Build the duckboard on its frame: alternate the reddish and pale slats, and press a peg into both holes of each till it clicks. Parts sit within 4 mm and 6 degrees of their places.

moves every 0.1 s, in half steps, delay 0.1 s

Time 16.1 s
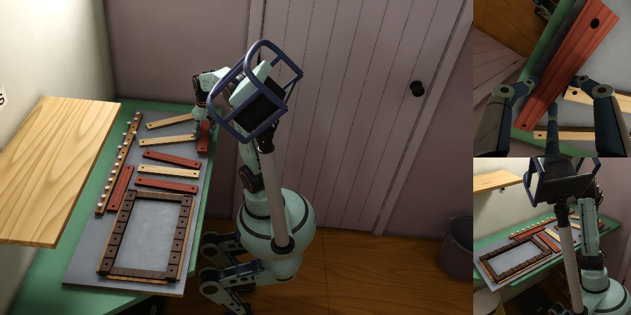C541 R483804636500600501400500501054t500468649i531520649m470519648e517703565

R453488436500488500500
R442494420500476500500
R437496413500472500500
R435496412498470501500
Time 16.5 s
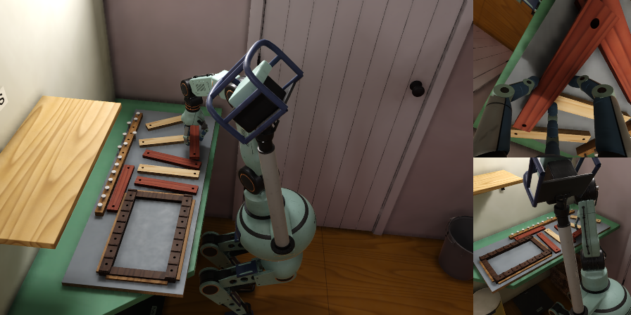C541 R472802621500600501401500489054t500468649i531520649m470519648e521702559

R439496411498470501500
R442496408498470501500
R451496403498470501500
R463498401498472501500
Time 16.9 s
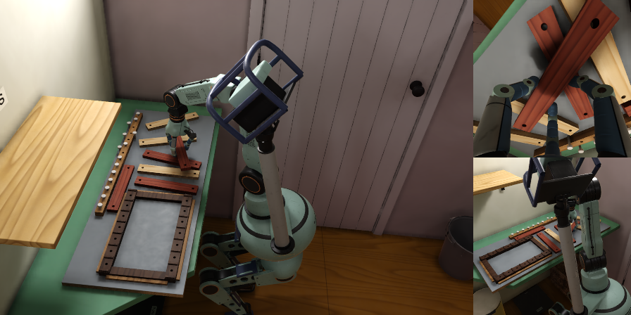C541 R459801601500600501405501468054t500468649i531520649m470519648e525701557

R473498395498470501500
R481496392498470501500
R487498392498470501500
R489498392498470501500
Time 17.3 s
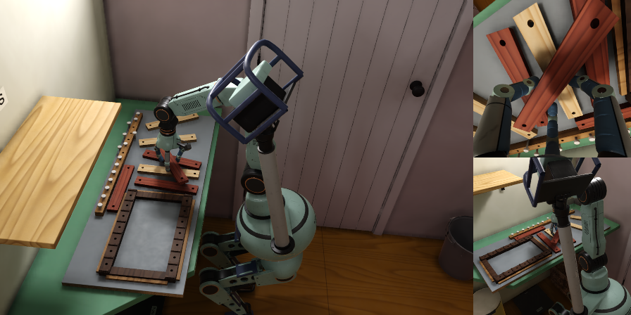C541 R453800575500600502416501445054t500468649i531520649m470519648e531700559

R491496391498470501500
R489496392497472499500
R489498392496472499500
R489498392496470501500
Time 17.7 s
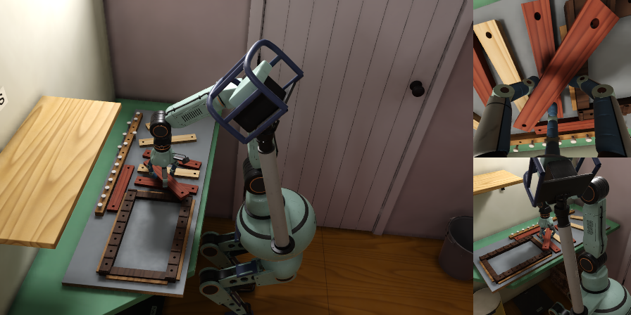C541 R451800554500600502428501431054t500468649i531520649m470519648e531700562

R491498391498470501500
R489498392497470499500
R489498390497470499500
R489498390498470501500
